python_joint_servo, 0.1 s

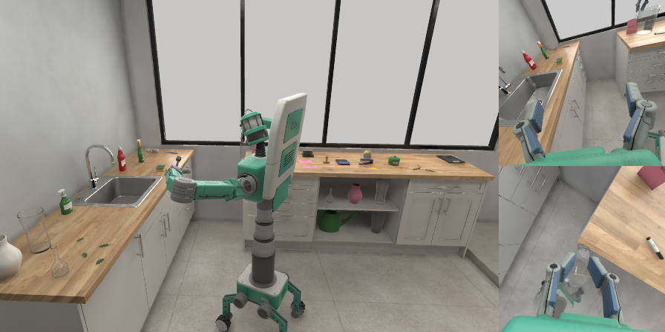R joints 159 69 32 93 96 89 60, 473 -614 1191, 21 -20 -96, -72 -69 -1, 23. L joints 148 69 35 126 -29 -13 129, 490 228 1209, 53 -79 -32, -83 -55 -4, 116. Torso joints 362. Base. Camera -654 1509 1874, 42 -83 -35, -89 -46 1
right.servo_j([2.780, 1.196, 0.562, 1.631, 1.684, 1.558, 1.049])
right.gripper.move(0.023)
left.servo_j([2.578, 1.204, 0.615, 2.192, -0.508, -0.227, 2.259])
left.gripper.move(0.116)
torso.move(0.362)
base.move(0.000, 0.000, 0.000)

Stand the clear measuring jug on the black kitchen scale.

right.servo_j([2.774, 1.186, 0.564, 1.628, 1.691, 1.559, 1.053])
right.gripper.move(0.000)
left.servo_j([2.571, 1.212, 0.620, 2.187, -0.507, -0.234, 2.253])
base.move(-0.043, -0.019, -0.055)
